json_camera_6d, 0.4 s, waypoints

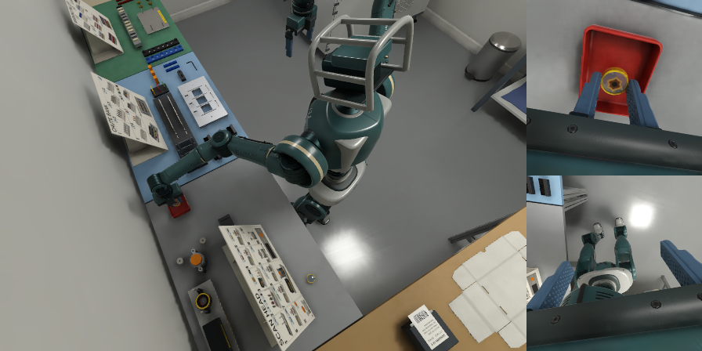R 132 -481 957, 4 44 90, 65 -69 31, 110. L -399 122 1190, 4 44 90, 88 -44 17, 33. Base. Camera 2004, -5 -44 -90
{"right": {"position": [0.132, -0.481, 0.957], "rotation": [-0.757, -0.571, 0.318, 0.652, -0.692, 0.309], "gripper": 0.110}, "left": {"position": [-0.399, 0.122, 1.190], "rotation": [-0.467, -0.785, 0.406, 0.883, -0.438, 0.169], "gripper": 0.033}, "base": [0.000, 0.000, 0.000]}

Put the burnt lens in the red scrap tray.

{"right": {"position": [0.133, -0.481, 0.957], "rotation": [-0.757, -0.571, 0.318, 0.652, -0.692, 0.309], "gripper": 0.110}, "left": {"position": [-0.397, 0.131, 1.209], "rotation": [-0.468, -0.786, 0.405, 0.883, -0.437, 0.171], "gripper": 0.029}, "base": [0.000, 0.000, 0.000]}
